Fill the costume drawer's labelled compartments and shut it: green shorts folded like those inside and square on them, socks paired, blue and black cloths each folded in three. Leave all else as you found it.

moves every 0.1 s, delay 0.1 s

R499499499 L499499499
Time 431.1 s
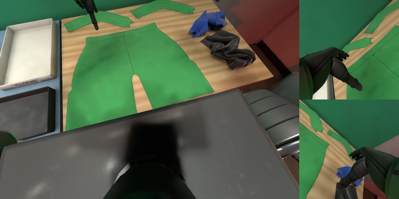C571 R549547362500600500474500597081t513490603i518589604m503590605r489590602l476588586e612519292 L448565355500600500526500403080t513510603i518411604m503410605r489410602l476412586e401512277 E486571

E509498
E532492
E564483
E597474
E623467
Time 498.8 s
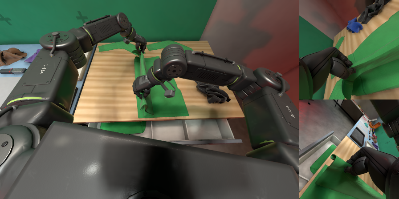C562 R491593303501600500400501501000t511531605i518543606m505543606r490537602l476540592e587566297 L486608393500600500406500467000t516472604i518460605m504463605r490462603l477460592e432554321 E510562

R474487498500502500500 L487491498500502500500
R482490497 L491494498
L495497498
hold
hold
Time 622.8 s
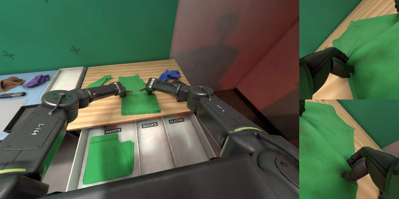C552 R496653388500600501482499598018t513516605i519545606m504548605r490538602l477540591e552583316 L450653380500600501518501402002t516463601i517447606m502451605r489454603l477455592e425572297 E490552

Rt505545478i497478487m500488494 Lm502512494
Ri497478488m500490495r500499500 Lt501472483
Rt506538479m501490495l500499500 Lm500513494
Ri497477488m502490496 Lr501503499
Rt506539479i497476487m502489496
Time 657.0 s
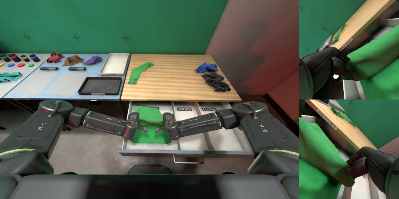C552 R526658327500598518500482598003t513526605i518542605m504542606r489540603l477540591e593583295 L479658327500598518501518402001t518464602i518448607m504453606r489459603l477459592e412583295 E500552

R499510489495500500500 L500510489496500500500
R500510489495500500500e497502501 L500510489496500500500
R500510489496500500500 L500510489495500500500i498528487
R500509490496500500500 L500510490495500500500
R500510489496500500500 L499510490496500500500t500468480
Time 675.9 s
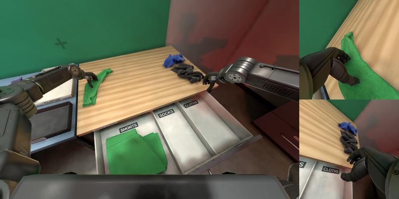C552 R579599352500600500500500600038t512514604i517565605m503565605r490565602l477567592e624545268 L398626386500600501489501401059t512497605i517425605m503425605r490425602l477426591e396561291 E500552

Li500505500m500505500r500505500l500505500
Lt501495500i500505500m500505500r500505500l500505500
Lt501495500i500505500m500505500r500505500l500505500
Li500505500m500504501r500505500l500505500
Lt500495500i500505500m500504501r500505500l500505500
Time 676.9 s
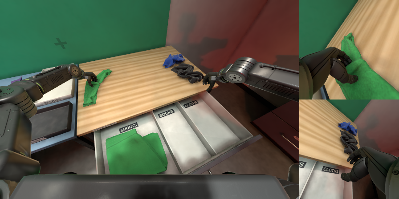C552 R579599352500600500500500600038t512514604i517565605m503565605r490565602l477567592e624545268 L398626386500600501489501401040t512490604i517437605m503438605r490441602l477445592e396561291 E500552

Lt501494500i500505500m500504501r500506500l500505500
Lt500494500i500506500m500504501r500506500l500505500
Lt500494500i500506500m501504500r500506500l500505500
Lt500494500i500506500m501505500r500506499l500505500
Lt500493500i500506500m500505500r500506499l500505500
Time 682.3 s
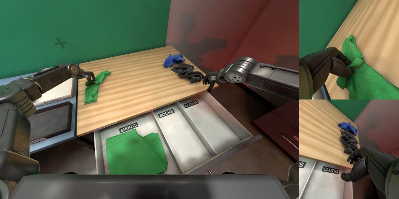C552 R579599352500600500500500600038t512514604i517565605m503565605r490565602l477567592e624545267 L398625385500600500489500401003t512472605i518457606m506457605r489461602l476460592e395560290 E500552

L500484498
L500484499
L500484499
L500485499
L500485498
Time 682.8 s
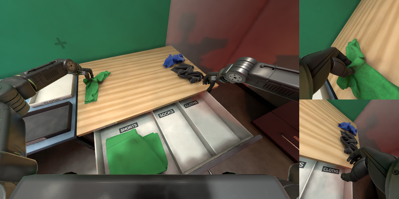C552 R579599352500600500500500600038t512514604i517565605m503565605r490565602l477567592e624545267 L398618385500600500489500401003t512472605i518457606m506457605r489462602l476460592e394557289 E500552

L501485499e500491499
L501486499
L501490499
hold
hold
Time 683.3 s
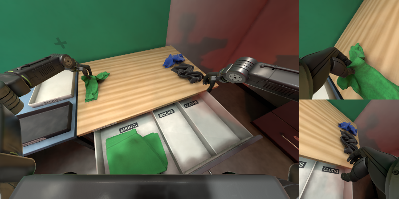C552 R579599352500600500500500600038t512514604i517565605m503565605r490565602l477567592e624545267 L398612385500600500489500401003t512472605i518457606m506457605r489462602l476460592e393554289 E500552

hold
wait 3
L502491498
L503482497
L504476497
L504475496
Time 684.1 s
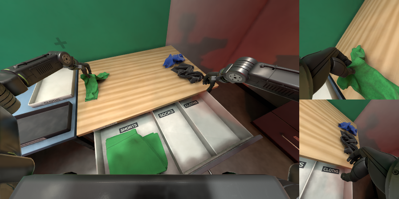C552 R579599352500600500500500600038t512514604i517565605m503565605r490565602l477567592e624545267 L399608385500600500489500401003t512472605i518457606m506457605r489462602l476460592e392552288 E500552

L505475497
L505475497
L505475497
L505475496
L508475494500499500500
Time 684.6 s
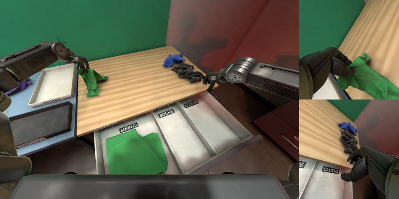C552 R579599352500600500500500600038t512514604i517565605m503565605r490565602l477567592e624545267 L401597384500600500489500401003t512472605i518457606m506457605r489462602l476460592e391548287 E500552

L511475491e497486495
L514476490500498500500
L514475490500498500500
L515476490500498500500
L514475489500498500500
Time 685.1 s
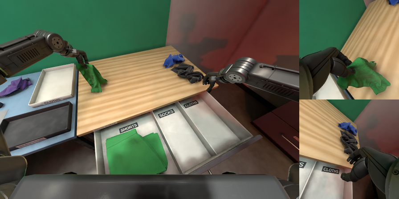C552 R579599352500600500500500600038t512514604i517565605m503565605r490565602l477567592e624545267 L406586381500600500492500400003t512472605i518457606m506457605r489462602l476460592e389542284 E500552

L514476489500498500500
L513477490500498500500
L510484493
L505492496
hold
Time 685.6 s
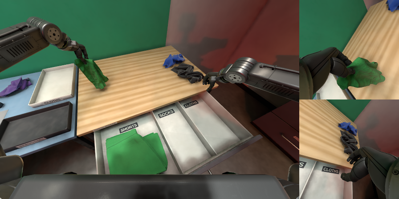C552 R579599352500600500500500600038t512514604i517565605m503565605r490565602l477567592e624545267 L412577377500600500494500400003t512472605i518457606m506457605r489462602l476460592e388538282 E500552

hold
hold
hold
hold
hold
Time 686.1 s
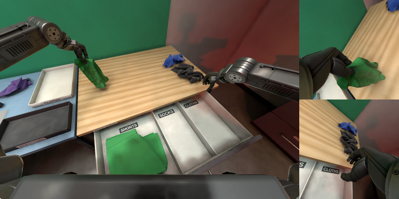C552 R579599352500600500500500600038t512514604i517565605m503565605r490565602l477567592e624545267 L412577377500600500494500400003t512472605i518457606m506457605r489462602l476460592e388538281 E500552

hold
hold
hold
hold
hold
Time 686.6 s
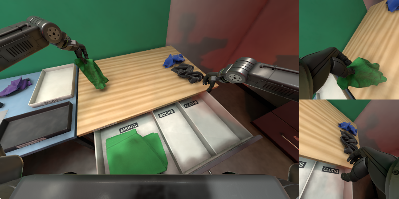C552 R579599352500600500500500600038t512514604i517565605m503565605r490565602l477567592e624545267 L412577377500600500494500400003t512472605i518457606m506457605r489462602l476460592e388538282 E500552

hold
hold
hold
hold
hold
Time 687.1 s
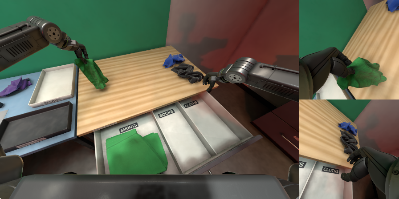C552 R579599352500600500500500600038t512514604i517565605m503565605r490565602l477567592e624545267 L412577377500600500494500400003t512472605i518457606m506457605r489462602l476460592e388538282 E500552

hold
hold
hold
hold
hold
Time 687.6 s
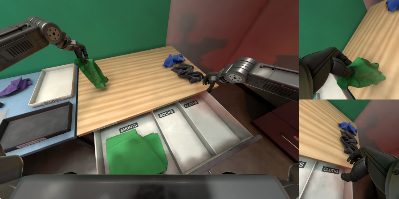C552 R579599352500600500500500600038t512514604i517565605m503565605r490565602l477567592e624545267 L412577377500600500494500400003t512472605i518457606m506457605r489462602l476460592e388538282 E500552

hold
hold
B500499501
B498494503
B495486507
B491478512
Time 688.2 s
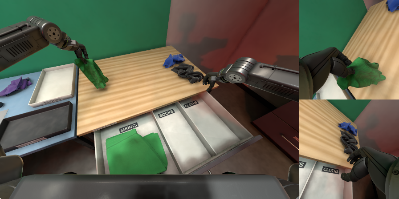C552 R579599352500600500500500600038t512514604i517565605m503565605r490565602l477567592e625545267 L412577377500600500494500400003t512472605i518457606m506457605r489462602l476460592e389538281 E500552

B488469516
B486461520
B484455524
B482449527
B481444530
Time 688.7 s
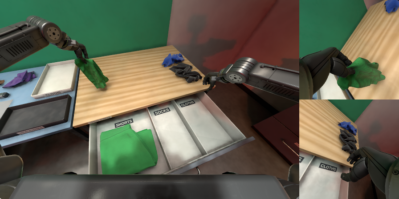C552 R579599351500600500500500600038t512514604i517565605m503565605r490565602l477567592e624545267 L412577377500600500494500400003t512472605i518457606m506457605r489462602l476460592e389538281 E500552

B479440532
B478437533
Lt507457474 B478435534
B478434535
B478435535
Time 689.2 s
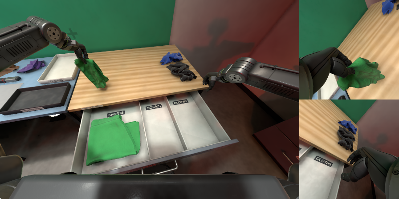C552 R579599352500600500500500600038t512514604i517565605m503565605r490565602l477567592e624545268 L412577377500600500494500400003t512472605i518457606m506457605r489462602l476460592e388538282 E500552

B478438533
B479441531
B481445529
B483450527
B485456523
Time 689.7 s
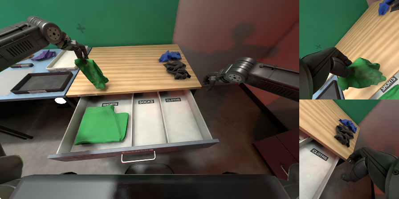C552 R579599352500600500500500600038t512514604i517565605m503565605r490565602l477567592e624545268 L412576377500600500494500400003t512472605i518457606m506457605r489462602l476460592e388538282 E500552

B487463519
B489471515
B492480512
B495488507
hold
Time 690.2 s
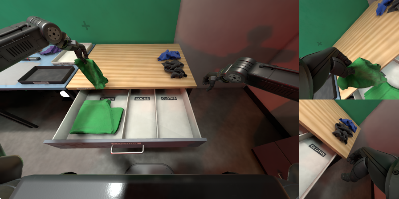C552 R579599352500600500500500600038t512514604i517565605m503565605r490565602l477567592e623545268 L411576377500600500494500400003t512472605i518457606m506456606r489462602l476460592e387538282 E500552

hold
hold
hold
hold
hold
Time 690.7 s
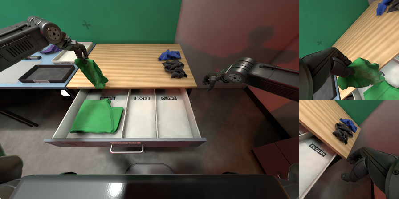C552 R579599352500600500500500600038t512514604i517565605m503565605r490565602l477567592e624545267 L412577377500600500494500400003t512472605i518457606m506456606r489462602l476460592e389538281 E500552

hold
hold
hold
hold
L514499497
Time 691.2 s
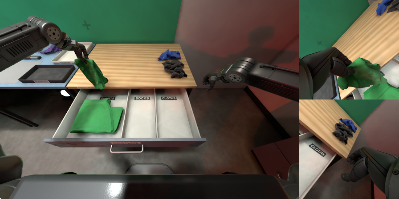C552 R579599352500600500500500600038t512514604i517565605m503565605r490565602l477567592e624545267 L412577377500600500494500400003t512472605i518457606m506456606r489462602l476460592e388538281 E500552

L528500495500499500500
L538500494
L540501493500498500500
L539501493
L539501493e511492510
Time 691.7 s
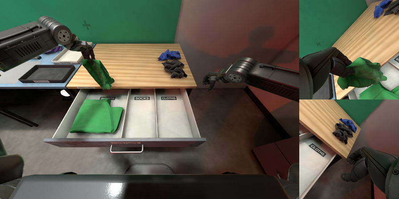C552 R579599352500600500500500600038t512514604i517565605m503565605r490565602l477567592e624545267 L423577375500600500495500400003t512472605i518457606m506456606r489461602l476460592e390537283 E500552

L539501494500499500500e513492512
L539500494500498500500
L539501494
L539501493500499499500
L539501493500499499500
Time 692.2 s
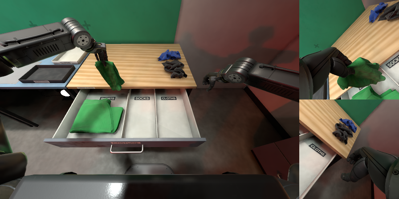C552 R579600352500600500500500600038t512514604i517565605m503565605r490565602l477567592e624545267 L441578373499600500498500400003t512472605i518457606m506456606r489461602l476460592e395535289 E500552

L539501493
L539501494500498500500e522492515
L539501494
L539500494
L538500494500499499500
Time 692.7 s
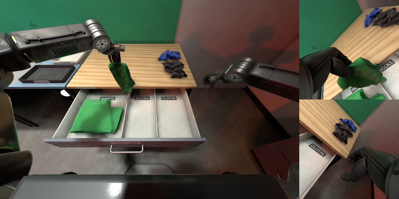C552 R579599352500600500500500600038t512514604i517565605m503565605r490565602l477567592e624545267 L459579371500600500500500400003t512472605i518457606m506456606r489461602l476460592e404532295 E500552

L538501493500498499500
L537502494
L529508495
L521515497
L514521499e513506508
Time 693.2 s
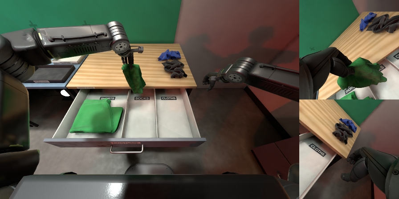C552 R579599352500600500500500600038t512514604i517565605m503565605r490565602l477567592e624545267 L476580369500600500502500400003t512472605i518457606m506456606r489461602l476460592e414531301 E500552

L513522499
L512522499
L512522499
L508523499
L503523499
